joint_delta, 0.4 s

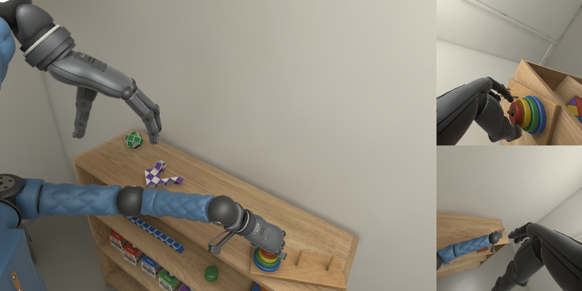R joints 161 -24 -76 11 -88 113 -142, 409 67 483, 3 0 -100, 100 0 3, 96, tips 17 -13 122, 29 106 123, 6 107 125, -18 107 121. L joints 85 5 -50 57 27 -69 -10, 770 84 78, 43 37 -83, -76 64 -11, 33, tips 16 -11 124, 26 -77 125, 6 -44 68, -13 -41 60. Torso joints 317. Camera 482 -347 724, 20 81 -55, 98 -19 8

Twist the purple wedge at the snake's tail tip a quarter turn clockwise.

R500501500502500500501500 L512499505499506489495499t501498500i501497500m500500507r500501506
